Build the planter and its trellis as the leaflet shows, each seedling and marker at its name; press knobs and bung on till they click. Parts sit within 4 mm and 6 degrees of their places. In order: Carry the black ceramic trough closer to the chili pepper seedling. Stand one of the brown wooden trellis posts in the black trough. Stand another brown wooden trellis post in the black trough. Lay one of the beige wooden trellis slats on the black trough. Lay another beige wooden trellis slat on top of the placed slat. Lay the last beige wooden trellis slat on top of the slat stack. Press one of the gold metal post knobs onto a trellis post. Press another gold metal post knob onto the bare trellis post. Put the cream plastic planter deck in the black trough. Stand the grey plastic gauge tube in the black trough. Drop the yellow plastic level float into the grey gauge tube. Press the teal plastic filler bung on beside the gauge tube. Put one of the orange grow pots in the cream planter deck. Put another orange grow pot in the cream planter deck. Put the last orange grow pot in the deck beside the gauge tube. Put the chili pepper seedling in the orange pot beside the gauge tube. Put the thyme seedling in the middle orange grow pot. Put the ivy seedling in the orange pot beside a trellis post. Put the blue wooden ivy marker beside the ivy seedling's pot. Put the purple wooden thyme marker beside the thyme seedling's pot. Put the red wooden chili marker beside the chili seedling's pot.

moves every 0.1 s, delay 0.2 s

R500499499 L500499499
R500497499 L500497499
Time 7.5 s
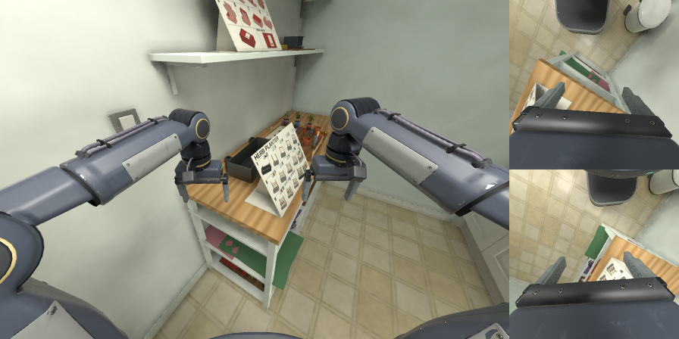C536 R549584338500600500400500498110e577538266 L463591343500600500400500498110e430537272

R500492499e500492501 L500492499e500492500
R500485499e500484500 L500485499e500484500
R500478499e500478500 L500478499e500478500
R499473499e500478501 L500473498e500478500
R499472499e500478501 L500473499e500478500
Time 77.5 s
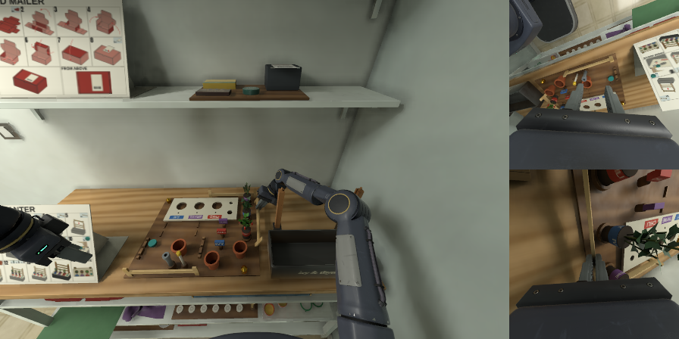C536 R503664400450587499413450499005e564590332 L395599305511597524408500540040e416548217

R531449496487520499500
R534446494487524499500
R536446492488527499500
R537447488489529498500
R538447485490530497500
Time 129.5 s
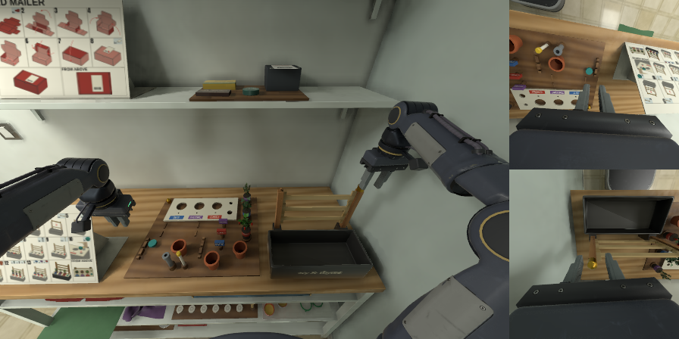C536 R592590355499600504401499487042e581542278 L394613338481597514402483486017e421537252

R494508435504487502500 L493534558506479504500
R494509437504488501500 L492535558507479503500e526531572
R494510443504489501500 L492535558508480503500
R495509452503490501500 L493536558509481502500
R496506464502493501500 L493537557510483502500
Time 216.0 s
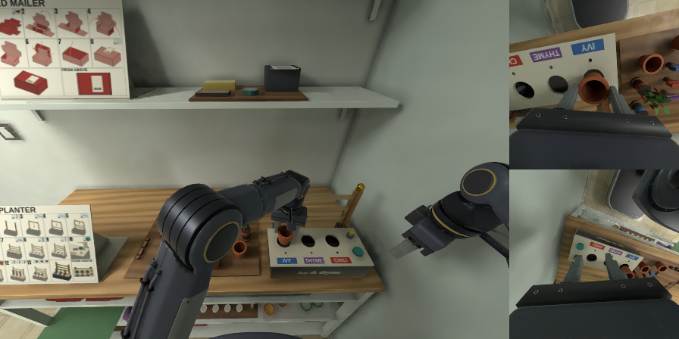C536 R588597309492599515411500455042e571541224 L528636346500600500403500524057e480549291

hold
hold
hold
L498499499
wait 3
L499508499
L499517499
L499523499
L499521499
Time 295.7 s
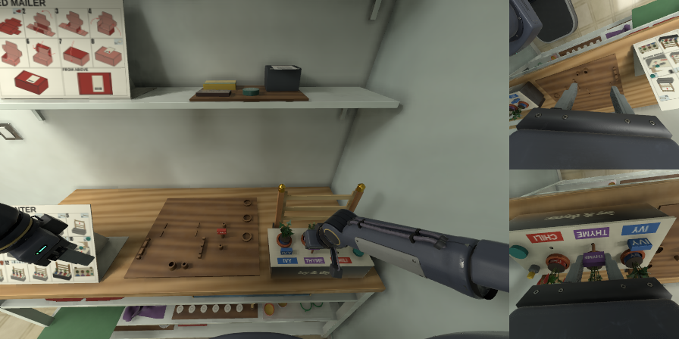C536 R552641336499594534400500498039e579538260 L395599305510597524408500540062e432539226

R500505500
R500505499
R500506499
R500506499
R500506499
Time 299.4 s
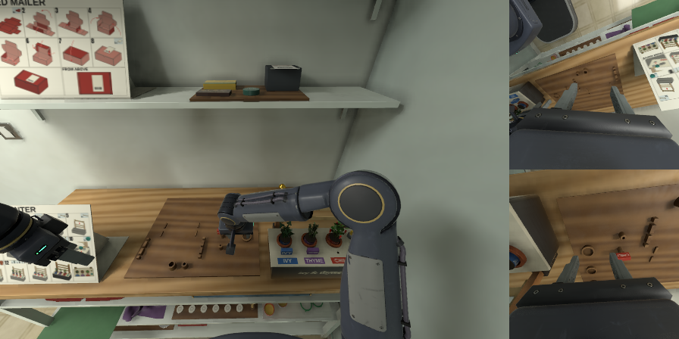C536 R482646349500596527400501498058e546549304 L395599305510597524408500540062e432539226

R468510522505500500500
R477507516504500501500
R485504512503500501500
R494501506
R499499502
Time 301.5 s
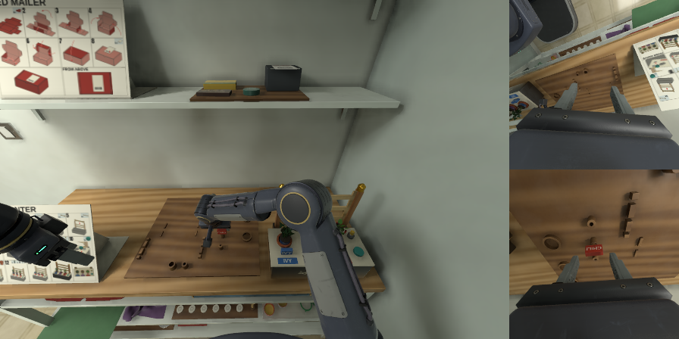C536 R462657363499594534400500497058e525563314 L395599305510597524408500540062e432539226

R501513504
R501506502
R501502500
hold
hold
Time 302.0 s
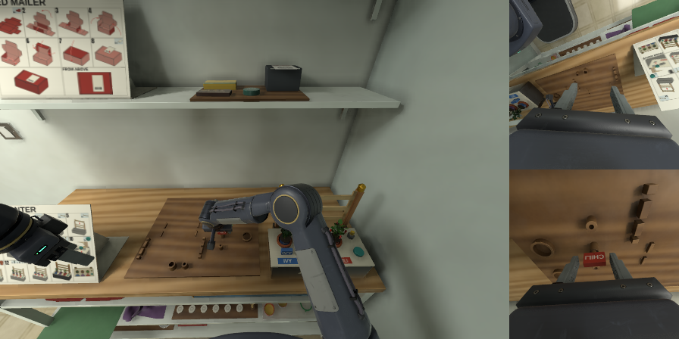C536 R463666366499594534400500497058e523568317 L395599305510597524408500540062e432539225

R501499499500500500460
R501499499500500500460
R500499499500500500460
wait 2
R501499499501500500460
R501499499501500500490
R501499499500500500490
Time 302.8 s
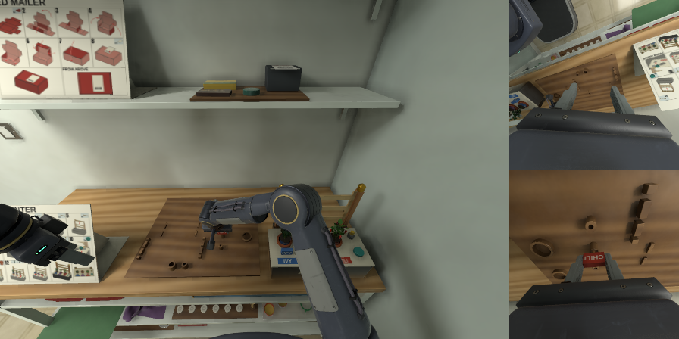C536 R463666366499594534400501497039e523569317 L395599305511597524408500540062e432539225

R501493499500500500490
R502482499
R503473498500500500500
R506473496499500500500
R514474491498500500500
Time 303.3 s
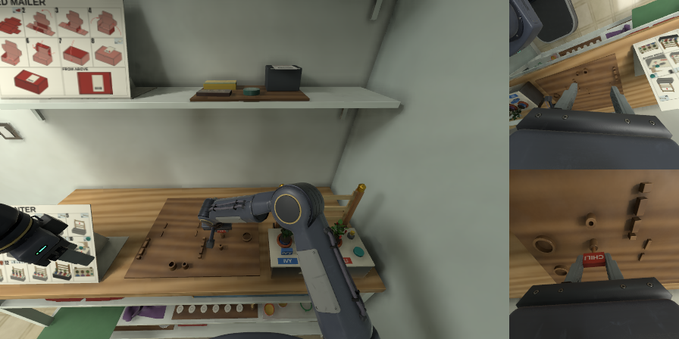C536 R463662366499594535400501497039e523567316 L395599305511597524408500540062e432539225

R523475484497499500500
R533475476496499500500
R542472468495499500500e543473483
R549472463494499500500e549473478
R551476461493499499500e548475473
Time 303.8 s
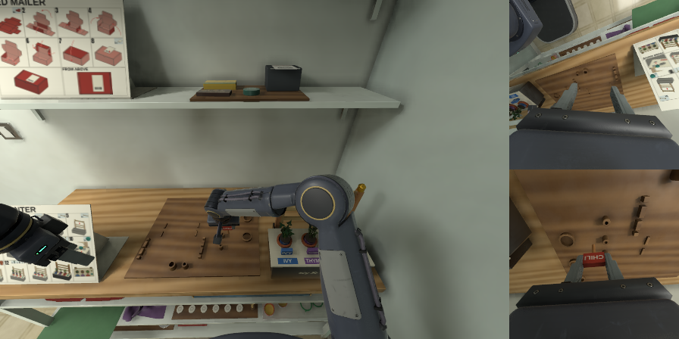C536 R473649359499595530400500496039e534557311 L395599305511597524408500540062e432539225

R552480461493500499500e546478468
R553482461494500500500e546480464
R556484461495500500500e546482458
R557486464495500500500
R559488468
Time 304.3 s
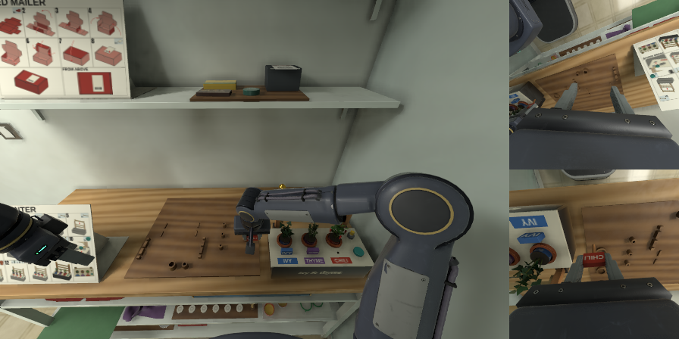C536 R500637340499598521400500494039e559544296 L395599305511597524408500540062e432539226

R560491474498501499500
R565494480
R567497486501501499500
R568500494503501500500
R566503501504502500500
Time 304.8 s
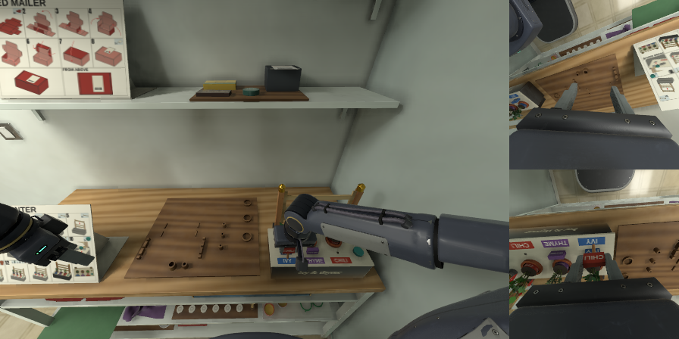C536 R531633327499599517400500495039e577538269 L395599305511597524408500540062e432539226

R564506508506502499500
R558508512507501499500
R552508515508501499500
R544506516507501500500
R534505514506501500500
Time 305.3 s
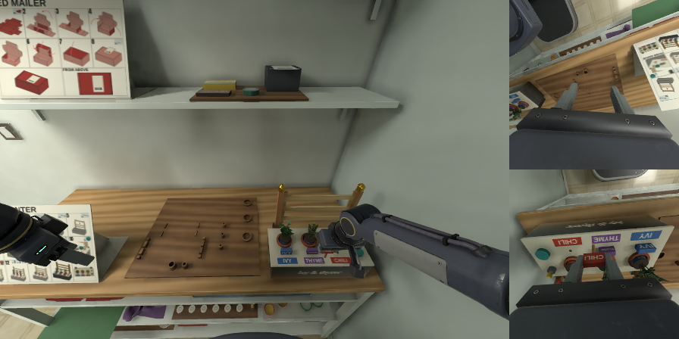C536 R562635330499597526400500497039e579537250 L395599305510597524408500540062e432539226

R523503511505500499500
R514502507503500499500
hold
hold
hold
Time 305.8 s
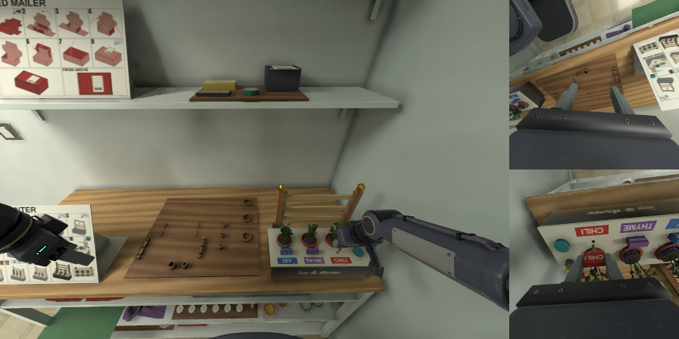C536 R576638336500594534400500498039e579537252 L395599305510597524408500540062e432539226

hold
hold
R499500500
R498500500
hold
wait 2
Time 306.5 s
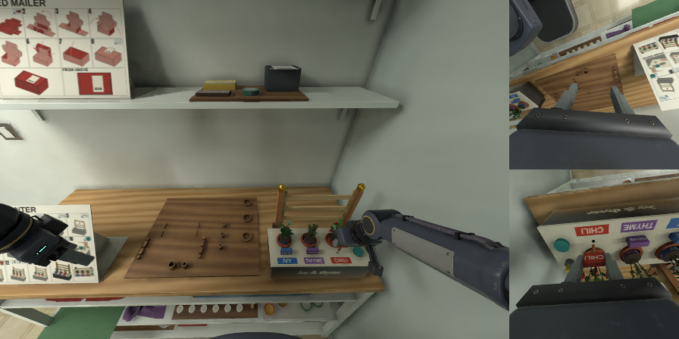C536 R575638336500594534400500498039e579537252 L395599305510597524408500540062e432539226

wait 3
R501501499
R501503499
R500505499
R500505499
R500506499
R500506499
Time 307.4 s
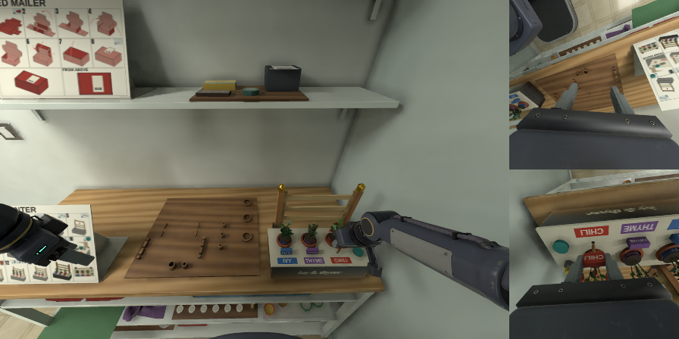C536 R575639336500594534400500498039e579537253 L395599305510597524408500540062e432539226

R500506500
R501506499
R500506499
R500506499
R500505499
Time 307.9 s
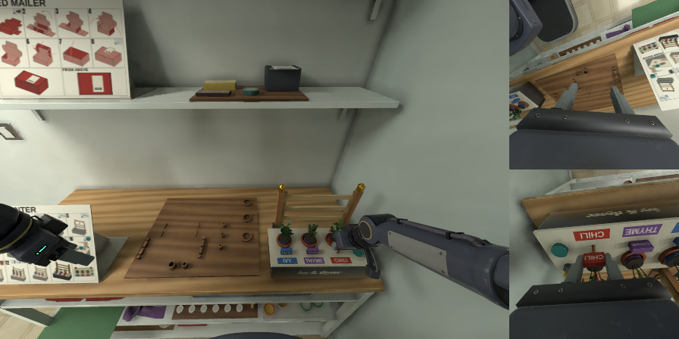C536 R575642336500594534400500498039e579538255 L395599305510597524408500540062e432539226

R500506499
R500506499
R500506499
R500505499
R500506500
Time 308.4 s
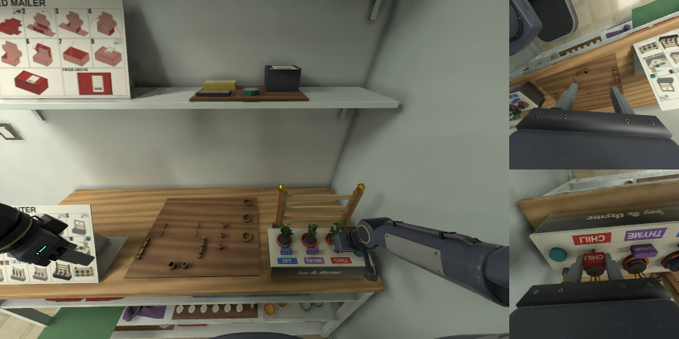C536 R575645336500594534400500498039e580538257 L395599305510597524408500540062e432539226

R500506500
R500505499
R500503499
hold
hold
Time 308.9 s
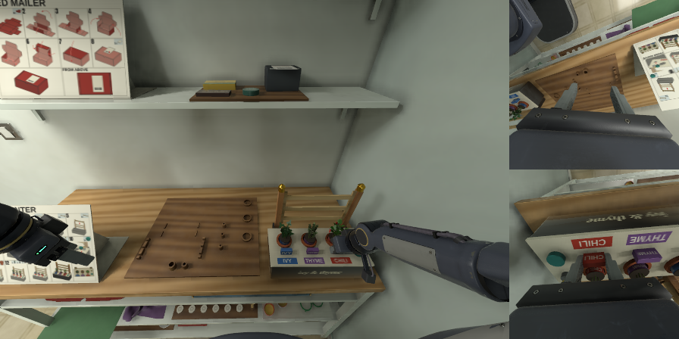C536 R575648336500594534400500498039e581538260 L395599305510597524408500540062e432539226

R500500500501500500519
hold
hold
hold
hold
R500499499
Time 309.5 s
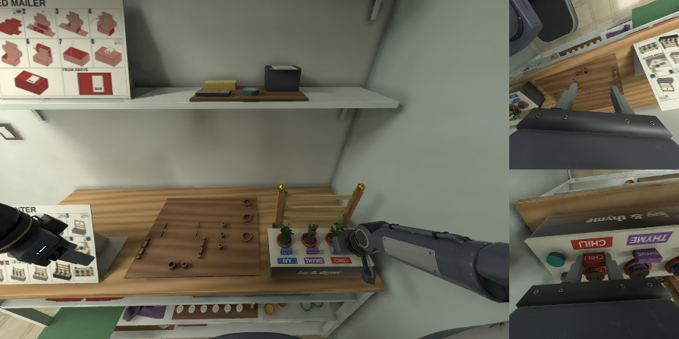C536 R575649336500594535400500498045e581538260 L395599305510597524408500540062e432539226

R500498499
R500491496
R500482492
R500474486
R500471479
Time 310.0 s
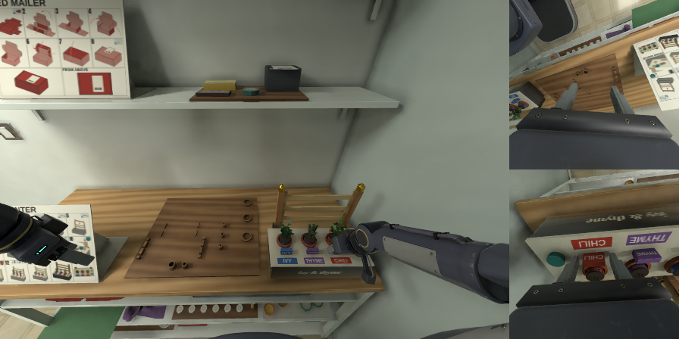C536 R575648335500594535400500498058e580538259 L395599305510597524408500540062e432539226

R500471473
R501473469
R501477470
R500481473499500500500
R500486479
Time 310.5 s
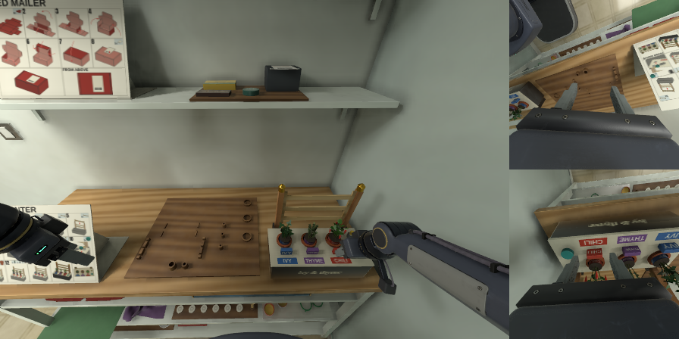C536 R576633324500594535400500498058e575538237 L395599305510597524408500540062e432539226

R500490485
R501495493
R501498498
hold
R500500500
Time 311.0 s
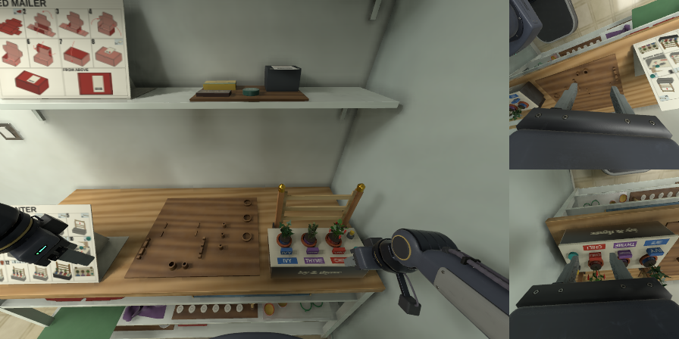C536 R576627315500594535400500498058e571541223 L395599305510597524408500540062e432539226

hold
hold
R501500500
hold
hold
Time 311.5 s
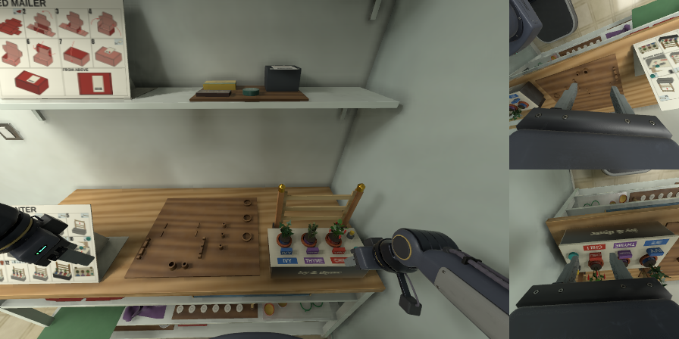C536 R576627315500594534400500498058e571541223 L395599305510597524408500540062e432539226

hold
hold
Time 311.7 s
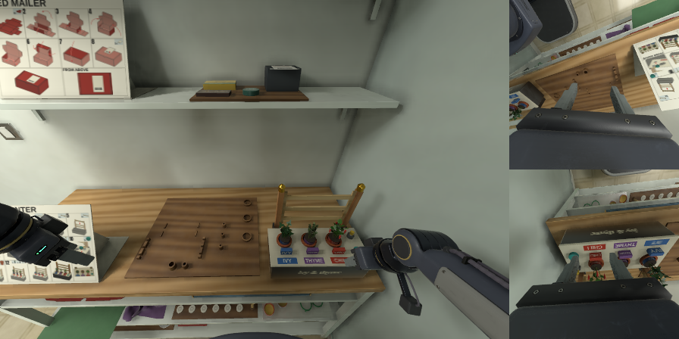C536 R576627315500594534400500498058e571541223 L395599305510597524408500540062e432539226

hold
hold
hold
hold
hold
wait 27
done
